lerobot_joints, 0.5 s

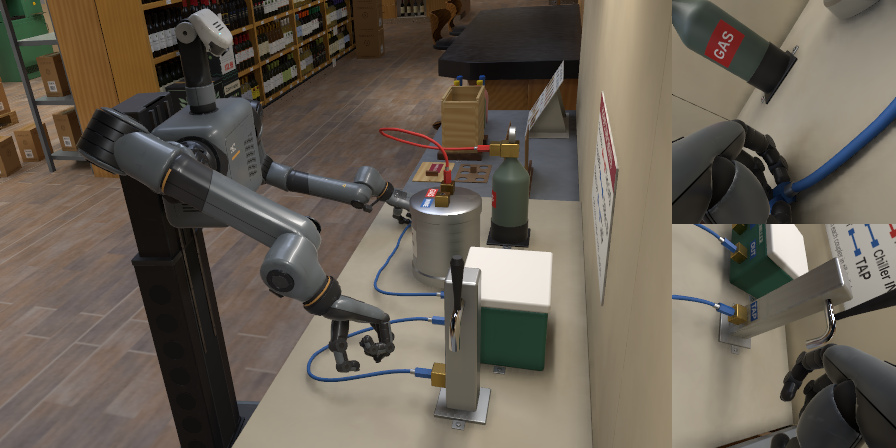R joints 12 126 -39 109 135 -20 -59, 481 -559 234, 19 -37 -91, 80 60 -7, 18, tips 17 23 107, 26 70 109, 6 44 75, -13 40 66. L joints -16 41 -8 102 8 -36 16, 502 455 4, 19 31 -93, -98 12 -16, 0, tips 15 -31 106, 25 -59 109, 6 -37 86, -13 -40 60. Torso joints 682. Base. Camera 608 -1355 872, -18 89 -42, 98 15 -9
{"right_j1.pos": 11.6, "right_j2.pos": 125.6, "right_j3.pos": -38.6, "right_j4.pos": 109.3, "right_j5.pos": 134.5, "right_j6.pos": -20.3, "right_j7.pos": -59.1, "right_grip.pos": 18, "right_thumb_x.pos": 17.4, "right_thumb_y.pos": 22.9, "right_thumb_z.pos": 107.4, "right_index_x.pos": 26.1, "right_index_y.pos": 70.3, "right_index_z.pos": 108.7, "right_middle_x.pos": 5.6, "right_middle_y.pos": 43.9, "right_middle_z.pos": 74.7, "right_ring_x.pos": -13.1, "right_ring_y.pos": 40.5, "right_ring_z.pos": 66.2, "left_j1.pos": -15.9, "left_j2.pos": 41.5, "left_j3.pos": -8.0, "left_j4.pos": 102.5, "left_j5.pos": 7.6, "left_j6.pos": -35.7, "left_j7.pos": 15.5, "left_grip.pos": 0, "left_thumb_x.pos": 15.1, "left_thumb_y.pos": -31.5, "left_thumb_z.pos": 106.3, "left_index_x.pos": 25.0, "left_index_y.pos": -58.7, "left_index_z.pos": 109.1, "left_middle_x.pos": 5.6, "left_middle_y.pos": -37.2, "left_middle_z.pos": 85.9, "left_ring_x.pos": -13.2, "left_ring_y.pos": -40.1, "left_ring_z.pos": 59.6, "t1.pos": 681.9, "forward.pos": 0.0, "left.pos": 0.0, "turn_left.pos": 0.0}

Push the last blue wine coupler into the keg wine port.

{"right_j1.pos": 11.6, "right_j2.pos": 125.7, "right_j3.pos": -38.7, "right_j4.pos": 109.3, "right_j5.pos": 134.6, "right_j6.pos": -20.3, "right_j7.pos": -59.1, "right_grip.pos": 18, "right_thumb_x.pos": 16.6, "right_thumb_y.pos": 22.7, "right_thumb_z.pos": 108.1, "right_index_x.pos": 26.3, "right_index_y.pos": 71.2, "right_index_z.pos": 109.5, "right_middle_x.pos": 5.6, "right_middle_y.pos": 43.8, "right_middle_z.pos": 74.1, "right_ring_x.pos": -13.3, "right_ring_y.pos": 40.5, "right_ring_z.pos": 65.8, "left_j1.pos": -16.5, "left_j2.pos": 40.9, "left_j3.pos": -7.3, "left_j4.pos": 104.4, "left_j5.pos": 6.9, "left_j6.pos": -37.5, "left_j7.pos": 16.4, "left_grip.pos": 0, "left_thumb_x.pos": 20.8, "left_thumb_y.pos": -48.7, "left_thumb_z.pos": 98.8, "left_index_x.pos": 24.0, "left_index_y.pos": -40.8, "left_index_z.pos": 97.6, "left_middle_x.pos": 5.6, "left_middle_y.pos": -36.9, "left_middle_z.pos": 89.0, "left_ring_x.pos": -13.2, "left_ring_y.pos": -40.2, "left_ring_z.pos": 59.5, "t1.pos": 681.8, "forward.pos": 0.1, "left.pos": 0.0, "turn_left.pos": 0.0}
